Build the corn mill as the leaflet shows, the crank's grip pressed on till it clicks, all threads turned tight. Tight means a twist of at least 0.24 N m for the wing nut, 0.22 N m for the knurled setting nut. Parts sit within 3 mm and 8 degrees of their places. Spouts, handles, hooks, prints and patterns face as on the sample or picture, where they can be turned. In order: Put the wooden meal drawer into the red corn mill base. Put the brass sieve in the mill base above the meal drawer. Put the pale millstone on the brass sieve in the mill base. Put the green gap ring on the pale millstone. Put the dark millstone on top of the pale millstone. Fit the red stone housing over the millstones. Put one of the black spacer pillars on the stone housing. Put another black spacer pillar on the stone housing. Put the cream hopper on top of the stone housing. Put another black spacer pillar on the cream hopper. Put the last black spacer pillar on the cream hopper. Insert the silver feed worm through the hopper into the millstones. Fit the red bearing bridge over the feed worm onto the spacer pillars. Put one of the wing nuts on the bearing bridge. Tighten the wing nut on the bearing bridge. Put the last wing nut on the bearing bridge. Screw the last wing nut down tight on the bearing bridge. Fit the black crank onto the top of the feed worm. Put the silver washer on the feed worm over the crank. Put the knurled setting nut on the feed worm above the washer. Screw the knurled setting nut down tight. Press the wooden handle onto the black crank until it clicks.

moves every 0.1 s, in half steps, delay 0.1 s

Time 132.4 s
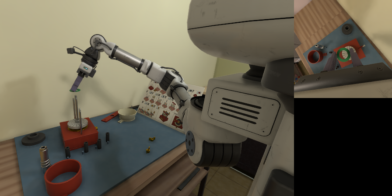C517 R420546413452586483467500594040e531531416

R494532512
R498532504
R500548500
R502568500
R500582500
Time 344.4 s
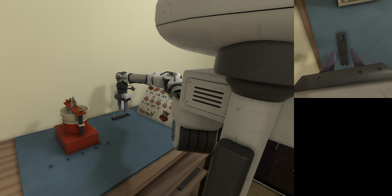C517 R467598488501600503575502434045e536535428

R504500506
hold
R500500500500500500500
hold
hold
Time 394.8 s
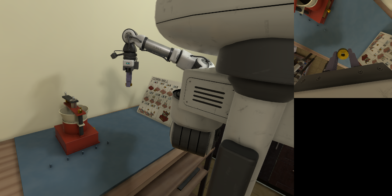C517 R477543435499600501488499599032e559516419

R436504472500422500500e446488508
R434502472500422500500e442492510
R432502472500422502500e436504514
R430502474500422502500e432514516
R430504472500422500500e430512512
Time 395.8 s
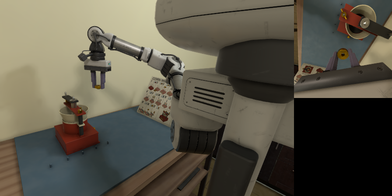C517 R442544420499600500400499508032e525516422

R414510464500428502500
R420514466500438502500
R432518472500450500500
R454524482500470500500
R472526488
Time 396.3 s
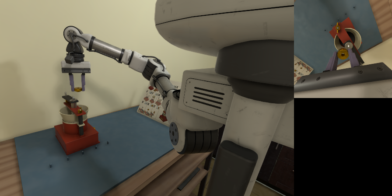C517 R423548412500600500410500456032e507520419

R488518496
R496508498
hold
R500500500
hold
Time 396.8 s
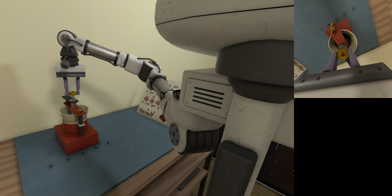C517 R420551411499600500411499454032e506521419

hold
R500500500
R500504500
R500506500
R500508500
R500508500
R500510500
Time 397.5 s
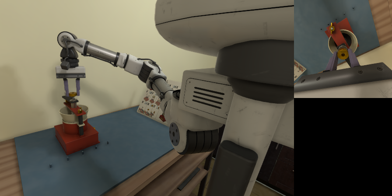C517 R420553411499600500411499454032e506522419

R500510500
R500510500e506492500
R502508500e508484498
R502508500e508484498
R500506500e504490498
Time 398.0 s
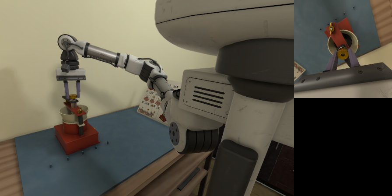C517 R420555410499600500411499454032e507521419

Re502492498
hold
hold
R500502500500532500500
R500500500500568500500
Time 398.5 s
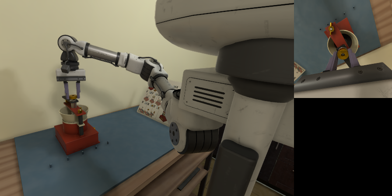C517 R420555410499600500408499460032e508519419

R500500500500596500500
R500500500500610500500
R500502500500618500500
R500502500500620500500
R500502500500620500500
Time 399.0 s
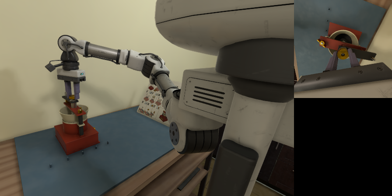C517 R420555410498600500414499550032e509514417

R500502500500620500500e502490496
R500502498500618500500
R500502498500618500500e498504502
R500502498500620500500e498506502
R500502498500620500500
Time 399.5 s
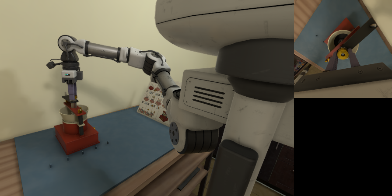C517 R420555410499600500499500600032e510512417

R500502498500620500500e498502500
R500502498500620500500
R500502498500620500500e498498500
R500502498500620500500e498504502
R500502498500618500500
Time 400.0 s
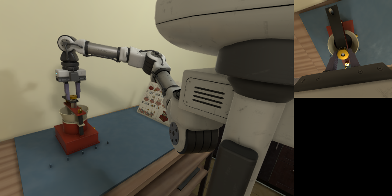C517 R420555410499600501586501551032e510512416

R500502498500618500500e496508502
R500502498500620500500
R500502498500620500500e498502500
R500502498500620500500e496506502
R498502498500616500500
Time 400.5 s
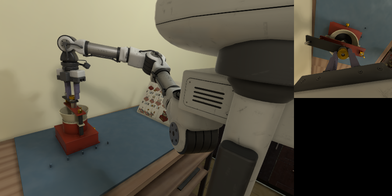C517 R420555410499600501588501452032e509512416

R498502498500606500500
R498502498500588500500
R498502498500554500500
hold
hold
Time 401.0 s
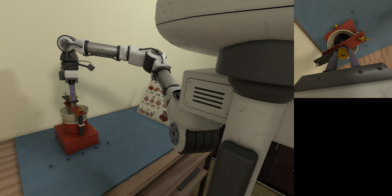C517 R420556410499600500543501410032e510509415

hold
R500500500500500500500
hold
hold
hold
R500500500500500500500
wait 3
R500500500500500500510
R500500500500500500506
hold
hold
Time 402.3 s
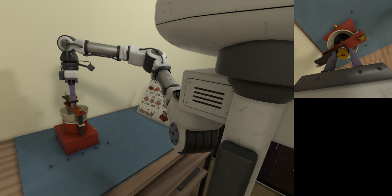C517 R420556410499600500543501410038e510509415

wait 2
R500496500
R500484500
R500476502498498498500
R506482512496498488500
R512494518494500482500
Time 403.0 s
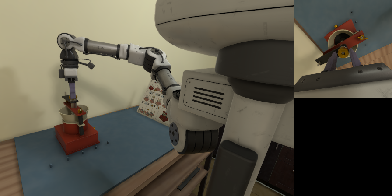C517 R420552411500600500544500410038e508508414

R508504516494500486500
R500508508498496494500
R484506502500484498500
R472506504502472500500
R468506514500464500500
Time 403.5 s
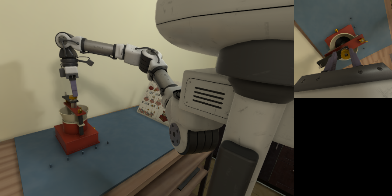C517 R420552413509600497549493413038e503510412

R476506522500462502500
R490506526500462502500
R504506524502462502500
R516506516502464500500
R522506504502464500500
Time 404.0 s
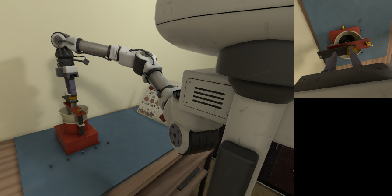C517 R417552418509600500575494434038e501511413

R518506486502462500500
R510506476502462500500
R496506468500460500500
R482506470500462500500
R470506478500462500500
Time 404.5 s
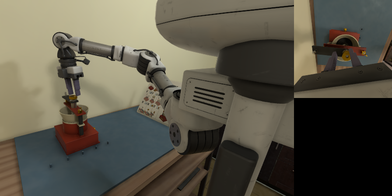C517 R419553414508600504592494461038e502511413

R466506492500462500500
R470506506500462500500
R478506518500462502500
R494506522500462502500
R508506522500462502500
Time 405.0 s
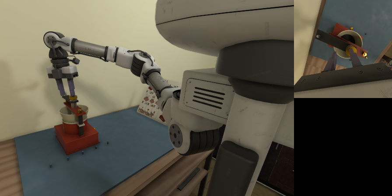C517 R413553413507600506600493493038e497513412

R520506510500462502500
R526506498502462502500
R524506482502462500500
R516506472500462500500
R500506466500462500500
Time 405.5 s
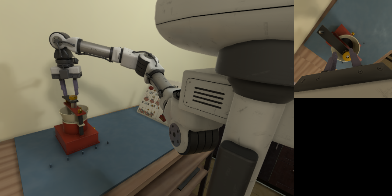C517 R417553413504599509597494525038e503513415

R486506468500462500500
R474506476500462500500
R470506490498462500500
R474506506498462502500
R484506516500462502500
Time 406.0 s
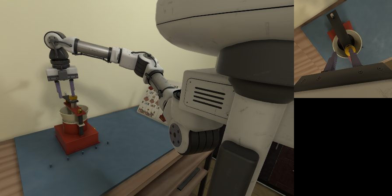C517 R414553408502599510583493555038e499515413

R500506522500462502500
R510506520500466502500
R510506514500478502500
R506506508
hold
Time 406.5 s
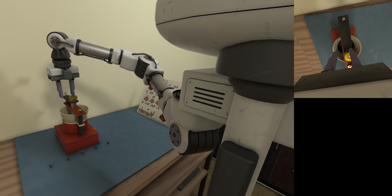C517 R414553411499599510566494574038e502516415

hold
R502506504500498500500
R514506500500486500500
R526506494500472500500
R528506482500464500500
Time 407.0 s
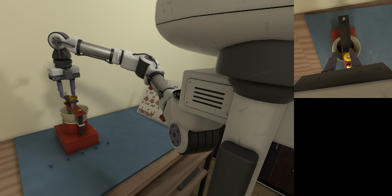C517 R415553411498599510562493578038e504516416

R522506472500464500500e522516514
R506506468500462500500e506514508
R492506470498462500500
R480506478498462500500
R476506490498462500500
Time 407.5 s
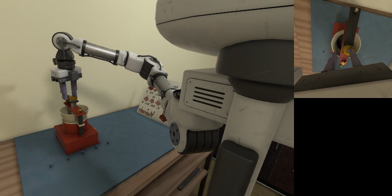C517 R418553405495599509534493594038e505518418

R480506508500462500500
R488506520498462502500
R502506526498462502500
R516506524500462502500
R530506514500462500500
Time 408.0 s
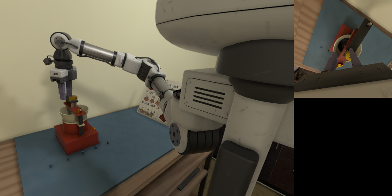C517 R416553407492599507501493600038e506521419

R536506502500464500500
R532506488500464500500
R524506476500464498500
R510506472498462498500
R496506474498462498500
